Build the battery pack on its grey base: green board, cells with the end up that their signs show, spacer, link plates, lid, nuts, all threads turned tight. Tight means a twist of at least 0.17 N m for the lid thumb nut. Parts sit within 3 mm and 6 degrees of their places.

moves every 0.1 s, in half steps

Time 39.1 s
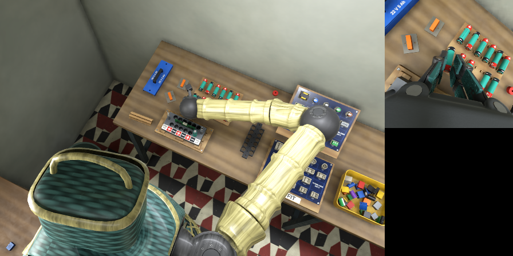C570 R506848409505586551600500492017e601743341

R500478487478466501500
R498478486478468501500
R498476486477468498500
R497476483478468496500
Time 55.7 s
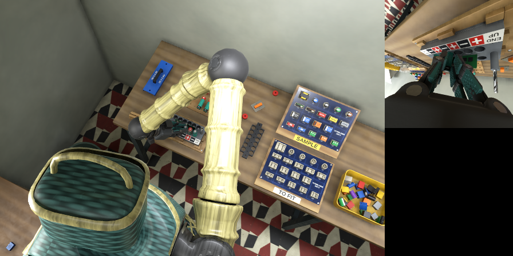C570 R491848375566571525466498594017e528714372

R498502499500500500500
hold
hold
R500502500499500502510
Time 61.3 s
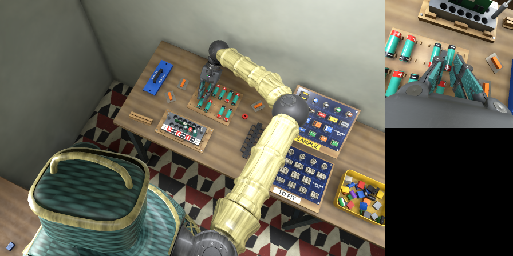C570 R517853419475584451411500546017e583749353

R490472480526516486500
R485470475529516485500e542424476
R479466470528516482500
R474464466526516481500
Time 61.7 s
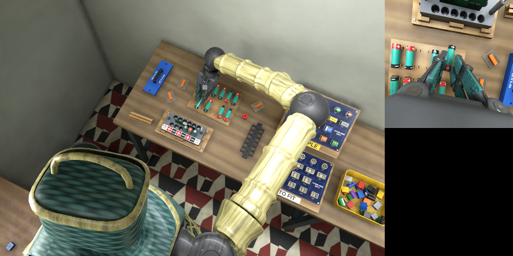C570 R514848414480593470417500555017e592733349

R471464462526516481500
R470464460525518481500
R467464456525518479500
R466464455524516478500
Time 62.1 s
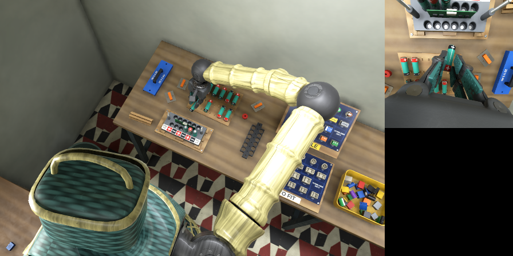C570 R507840405494600494426499567017e590715348

R461466455522516477500
R462468454523518475500
R461472455523516475500
R460474457521516474500
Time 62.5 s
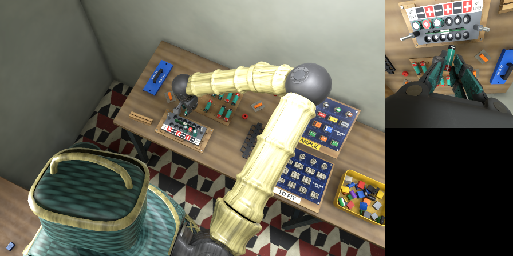C570 R499833395511599511434499575017e577698352

R461480455519518474500
R463484456519518474500
R466490460520516472500e397482536
R469496463518516471500
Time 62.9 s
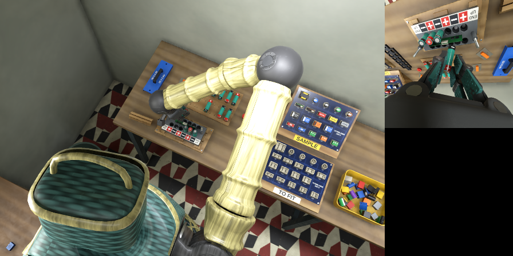C570 R492829387530593521443500582017e556690359

R471502467518518471500
R475510473516518470500
R478518476516516470500
R484526482514516469500
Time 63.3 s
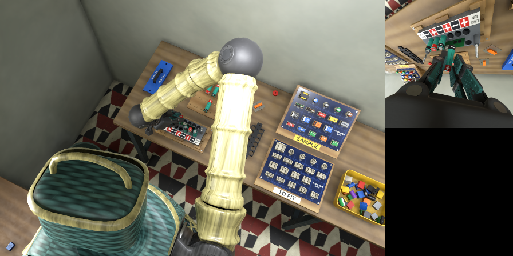C570 R486831379555579528455500589017e531693366

R492536485514516469500e418570528
R495542491514516471500e445592527
R500538496508512477500e468586521
R502528501505508485500e485562513
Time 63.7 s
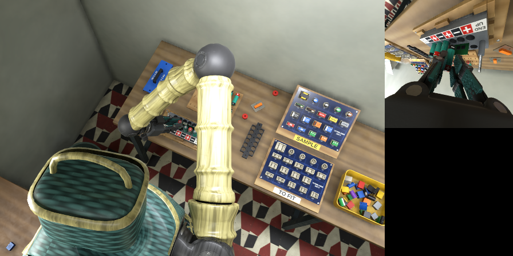C570 R485839377573563527465500594017e518709372

R502514501503504493500e493534506
R501504498e499512502
R501500498500500500500
R500500500
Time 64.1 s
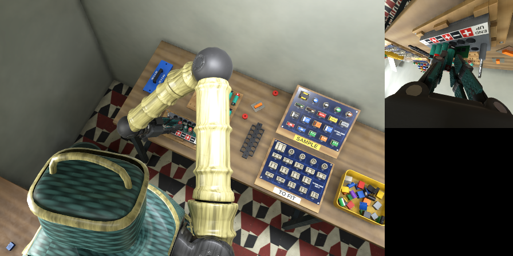C570 R485841377575560527467500594017e517713373

R500502500
R500508500e508514502
R502514501e522528504
R504518502e522536504
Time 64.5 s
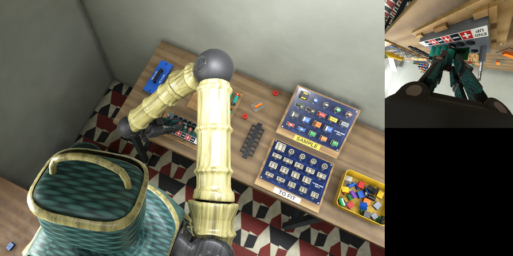C570 R485843377575560526467500594017e520717373

R504520502e521538503
R500524500
R498526499
R498516499
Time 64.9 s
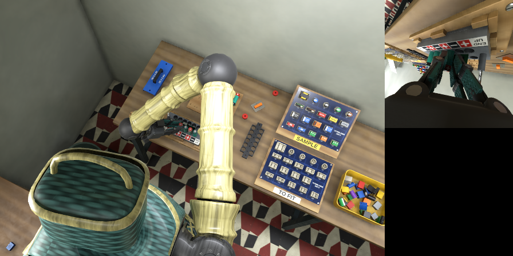C570 R486848378575560527467500594017e521723374

R500506500
hold
hold
R500502500499500502510
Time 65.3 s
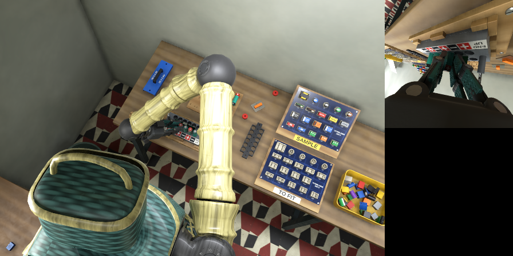C570 R486849377575560527467500594017e521724374

R500502500499500502505
hold
hold
R496492498
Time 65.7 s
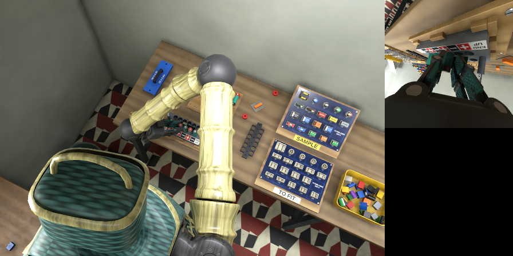C570 R486849377575561527467500594022e521724374

R491478496498498504500
R491468496495494511500
R496464498493490521500
R505466503489486528500
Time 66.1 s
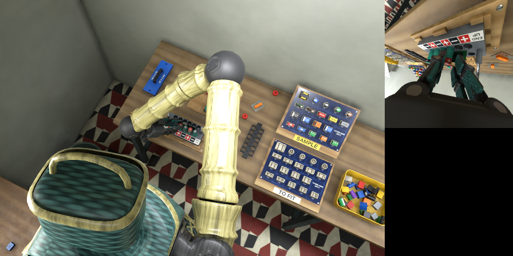C570 R484842377566569528461500592022e527717372

R516468508486484531500
R525472512486484531500
R532478517484484530500
R539482520484484530500
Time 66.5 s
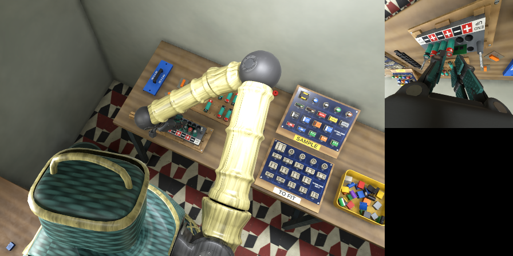C570 R489837379548583526452500588022e550708366

R546486524484484530500
R554492527483484527500
R557496529481482526500e621498439
R561500531478482527500
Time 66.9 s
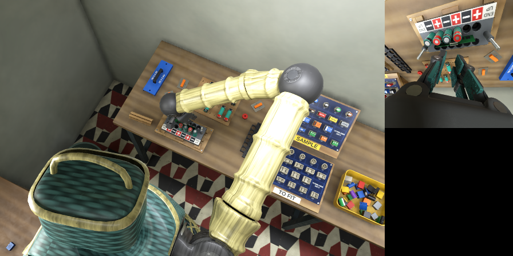C570 R501835386524595518440500580022e576705355

R563504531478484527500
R565508535479484526500
R565510535477484525500
R566512533477484525500
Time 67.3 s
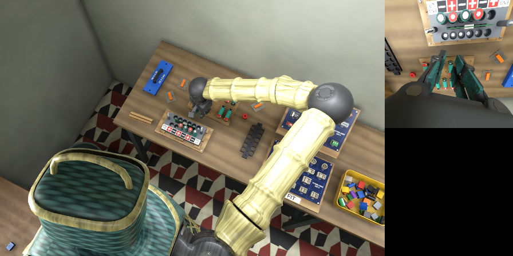C570 R514836392506600505432500573022e596708342

R566514533478484523500
R562518533476484522500
R557518533475482521500
R553522529475482521500
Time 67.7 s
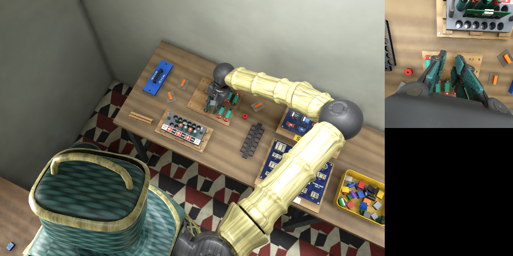C570 R527840399489599487423500564022e606719335

R552522526473482520500
R546524524474484519500
R538524522475484517500
R529524518473484516500
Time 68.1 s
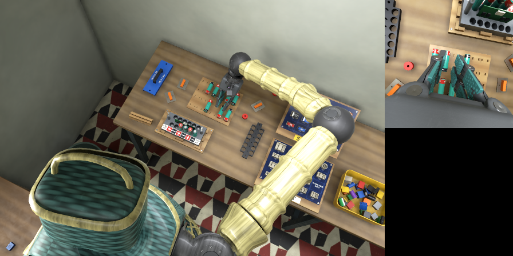C570 R539845405477590463415500553022e606733336

R522524515473484516500
R515522509476486513500
R506516505483488508500
R501506503489492504500
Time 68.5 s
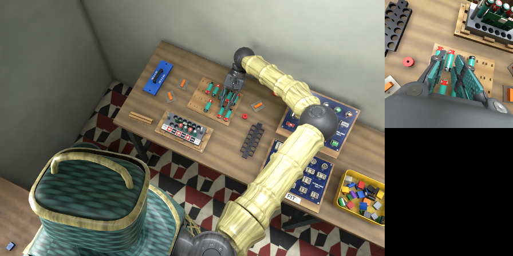C570 R542849407473581448411500545022e600743341

R498502499
hold
hold
hold
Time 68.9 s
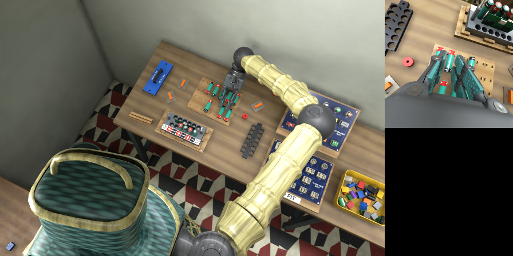C570 R542850407474580446410500544022e599744342

R495512502
R489524504
R490528502
R495524502500502500500
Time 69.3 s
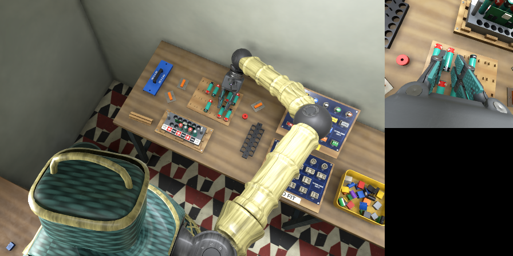C570 R540854408474580446410500544022e597747343

R498522499
R500518500
R500510500
hold
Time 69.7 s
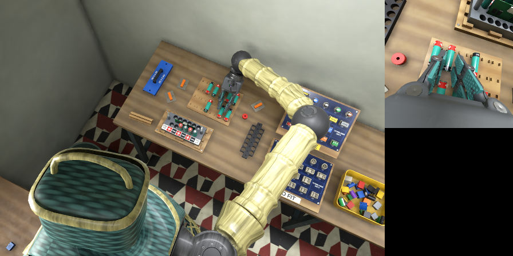C570 R540857408473580446410500545022e596750344

R498500499500500500478
hold
hold
hold
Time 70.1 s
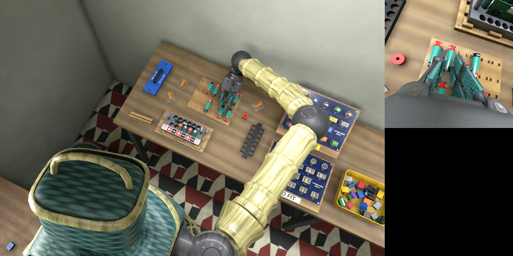C570 R540857408473580446410500545017e596750344

R500496500
R500480500
R496458500
R485430495503500499500
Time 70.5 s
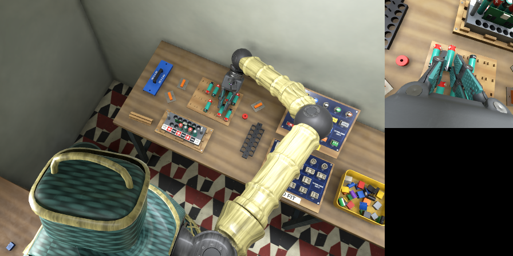C570 R540853408473580446411500545017e597747343

R475414488504502497500
R468418483512508492500
R464432479521512488500
R458442476526516486500
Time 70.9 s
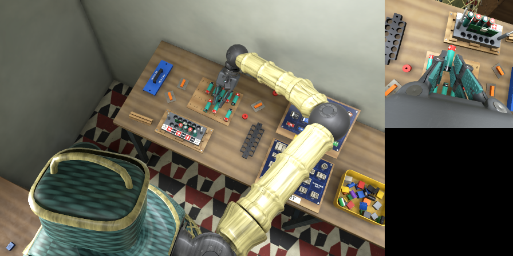C570 R532835404476588458414501550017e604733338

R456450475527516484500
R453456474528516482500
R448458474526516481500
R446462473526516481500
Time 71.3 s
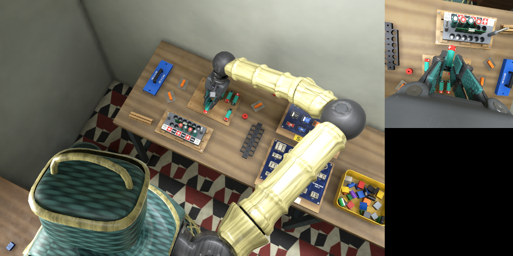C570 R523827399484596478420500560017e606717334

R445466472526516481500
R443472471525516479500
R442476473524518478500
R440480472524518478500
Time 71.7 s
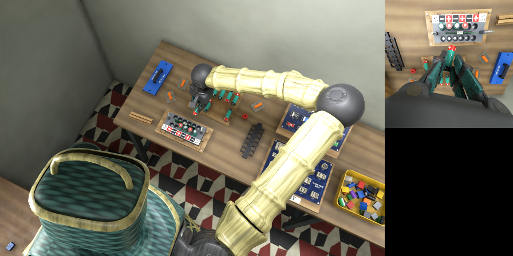C570 R509820392500600500429500570017e598701337

R440484472523516475500
R442490473521516474500
R441496475521516474500
R443504476521516474500
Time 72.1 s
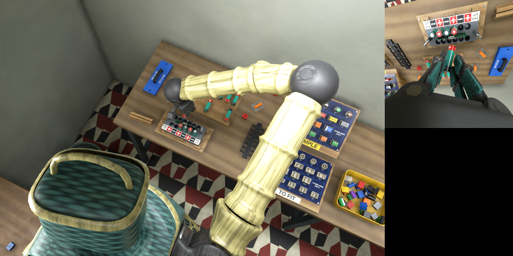C570 R497819386520597515438500578017e579689347

R447508477521518474500
R450514479520518472500
R453518483520516472500
R457526484518516471500
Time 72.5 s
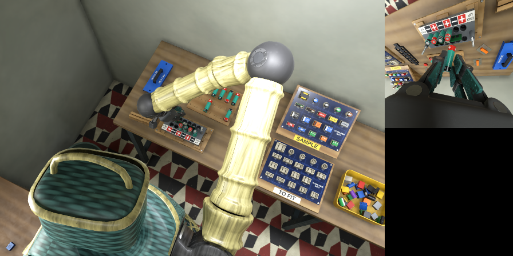C570 R487822382541588525448500585017e552687359

R463534485516516470500
R470540488516516470500
R476546491516516470500e382558536
R483552494514516471500e422590534
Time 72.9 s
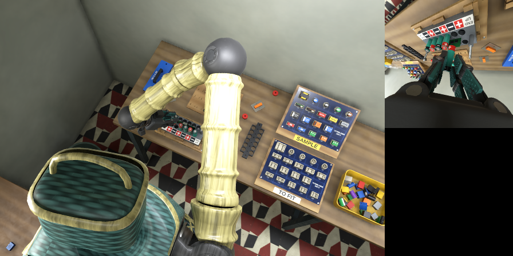C570 R481832380563573528459500591017e524695368

R490556498513516473500e454620532
R497550501510512478500e478612523
R502536501506508483500e481574513
R501518498e487532505
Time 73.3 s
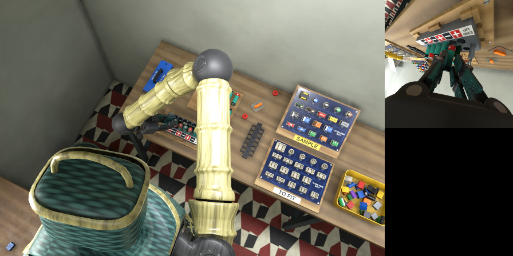C570 R480841380575561526467500594017e518716373

hold
hold
R502498501500500500500
R502500501
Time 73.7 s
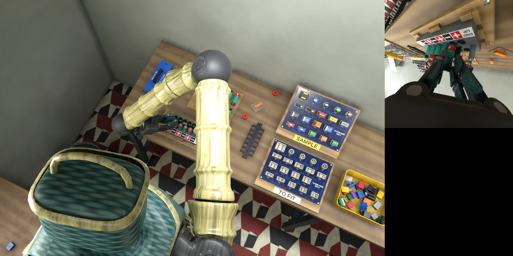C570 R480841380575560526467500594017e517717373

R502508501
R504514502
R504518502
R502520501
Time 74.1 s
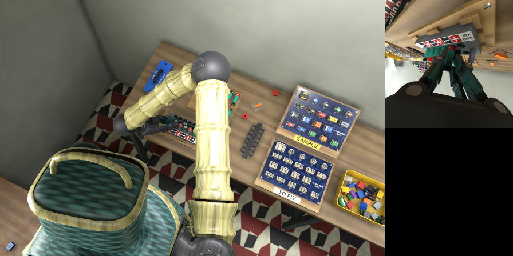C570 R481844380575560526467500594017e517719373

R500524500
R498528499
R500518500
R500506500
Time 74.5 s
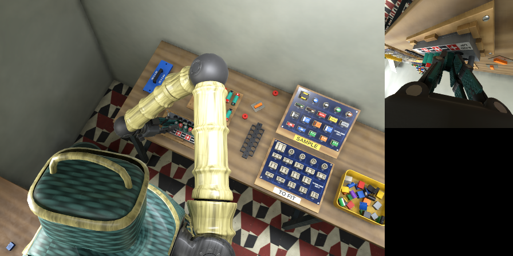C570 R481849380576560526467500594017e515723374

hold
hold
R500502500499500502510
R500502500499500502505
hold
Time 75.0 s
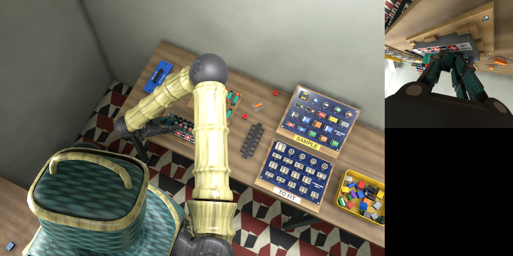C570 R481849380575560526467500594023e516723374

hold
R496490498
R490474498498498504500
R488456497495494511500
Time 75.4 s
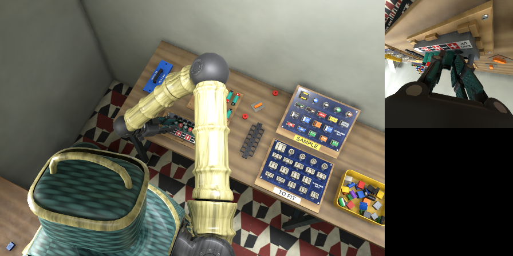C570 R480848380575561526467500594022e516721374

R494442499491490520500
R503440504487486527500
R514446509486484531500
R520456514486484531500
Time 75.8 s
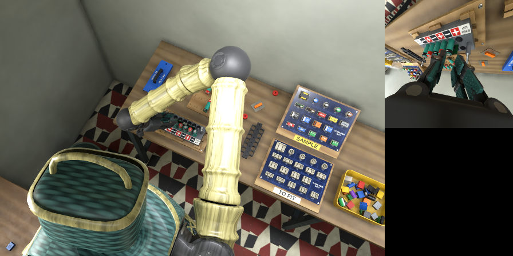C570 R480835380559576527457501590022e533708370

R526466521485484528500e621468468
R532476526482484529500e623480463
R540486528482484529500e621488457
R545492532482484529500e619498454
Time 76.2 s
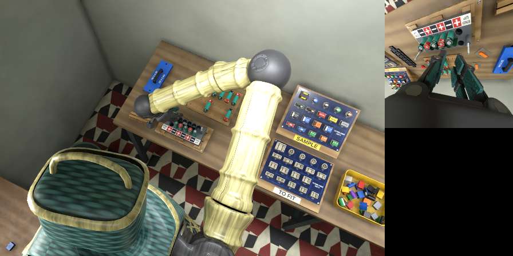C570 R486829386538590523446501584022e558702362

R548500534483484527500e615510452
R549508536481484526500
R551514537478484527500
R555518539478484527500
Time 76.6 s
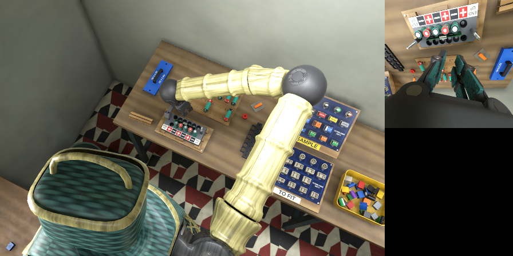C570 R497830393517598513436501577022e581706352

R557522540479484526500
R555526539477484525500
R554526541476482524500
R553530538476482522500
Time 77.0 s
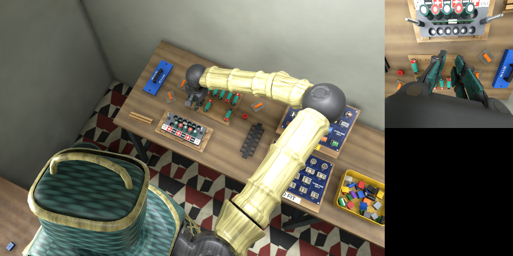C570 R507834401500600499428501570022e595716344

R549532536476484522500
R547532533475484521500
R543532531475484519500
R537532528474484519500
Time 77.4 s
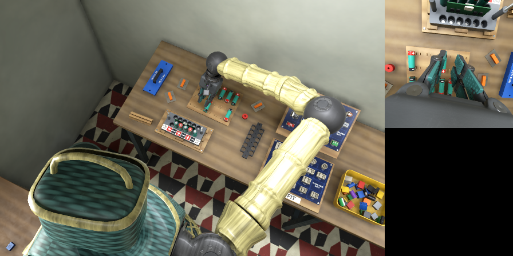C570 R519842409483596477419500559022e599731342

R532530526472484518500
R526526521473484516500
R519524516473484516500
R511518510476486513500
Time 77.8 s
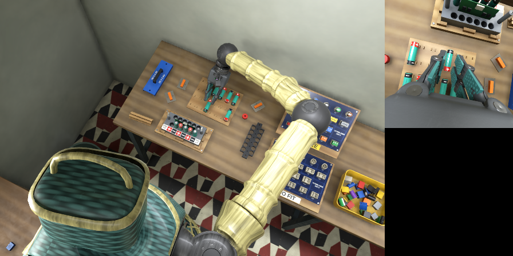C570 R526848414475586455413500549022e594745346

R505510504482490509500
R501504503491494505500
R500502500
hold
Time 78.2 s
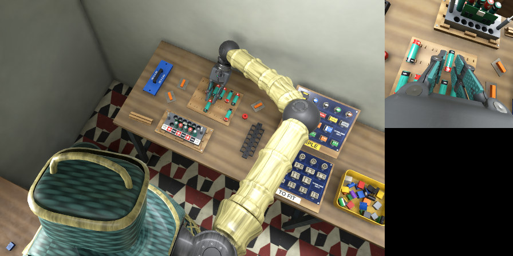C570 R526849415473580446410500544022e589749349

hold
hold
R495512502500498500500
R489526504
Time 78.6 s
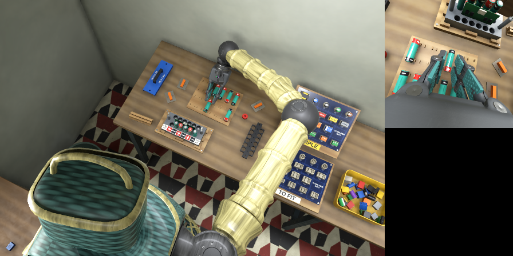C570 R526851415474580446410500544022e589750349

R489530504
R494524504
R497520501
R498518499
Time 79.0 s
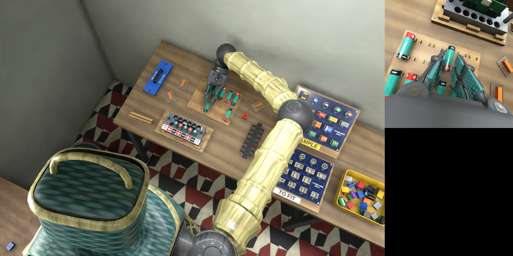C570 R525857416474580446410500544022e586754351

R500510500
R500504500
hold
R500498500500500500478
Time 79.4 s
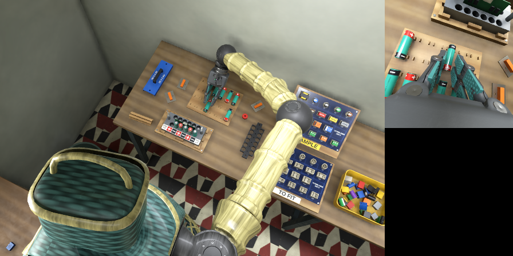C570 R525858416474580446410500544022e586755351

hold
hold
R498500499
R498492499
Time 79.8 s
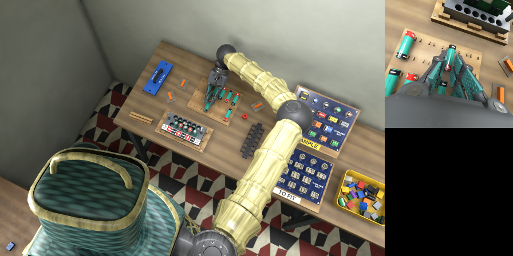C570 R525857416474580446410500544017e586755351

R498478499503502499500
R497468496510506493500
R493470490518510489500
R487472485524514487500
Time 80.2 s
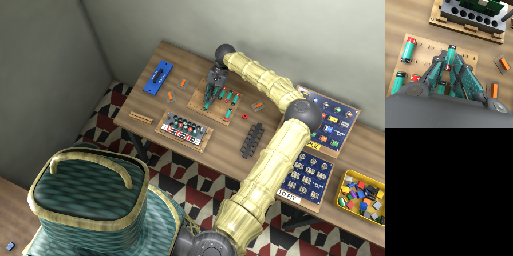C570 R524852415476585453412501547017e591748348

R481468480526516486500
R473462477529516485500
R466460473528516482500
R459458470526518481500
